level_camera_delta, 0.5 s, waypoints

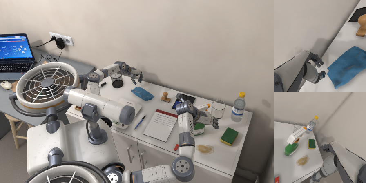R 214 1070 807, 0 100 0, 96 0 29, 96, tips 15 -12 123, 21 106 124, 4 106 125, -13 107 122, -28 104 102. L -123 1253 1367, -1 100 2, -80 0 -60, 19, tips 16 -31 123, 23 -66 125, 6 -64 125, -10 -40 65, -22 -39 59. Camera 1303, -7 70 71, 100 10 0

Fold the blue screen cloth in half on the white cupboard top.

R500500500 L499507499500500500503t500502500i501500500m500499501r500500500l501500501
